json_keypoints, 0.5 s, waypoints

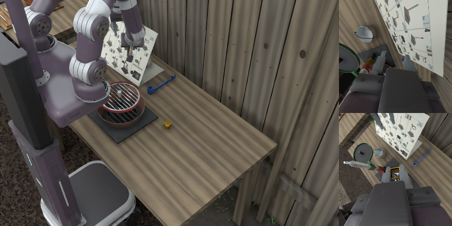R 378 2 356, 26 58 -77, 83 -54 -13, 24. L 489 221 270, -1 -2 -100, 87 -50 1, 50. Base. Camera -440 -1177 1427, 46 51 -73, 74 -67 0
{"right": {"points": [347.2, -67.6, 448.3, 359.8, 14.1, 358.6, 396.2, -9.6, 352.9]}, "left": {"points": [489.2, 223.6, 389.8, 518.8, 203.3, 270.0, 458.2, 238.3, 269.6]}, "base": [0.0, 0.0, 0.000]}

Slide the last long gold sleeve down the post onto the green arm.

{"right": {"points": [288.9, 30.0, 511.0, 287.0, 118.3, 429.2, 306.9, 116.5, 429.2]}, "left": {"points": [489.2, 223.6, 389.8, 518.8, 203.4, 270.0, 458.2, 238.5, 269.6]}, "base": [0.1, 0.0, 0.000]}
